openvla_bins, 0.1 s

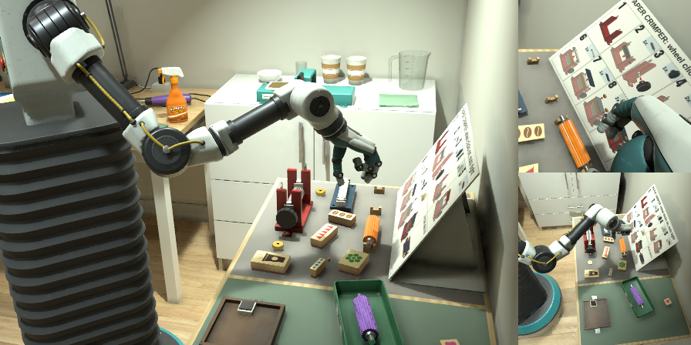R 211 12 1293, 4 91 42, 95 -16 25, 45, tips 15 17 125, 24 77 125, 6 77 126, -10 40 66, -21 39 59. Base. Camera 728, -4 -91 -42

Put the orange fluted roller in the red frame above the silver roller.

137 126 130 129 136 132 120 128 128 128 128 128 128 128 128 128 128 128 128 128 128 128 128 128 128
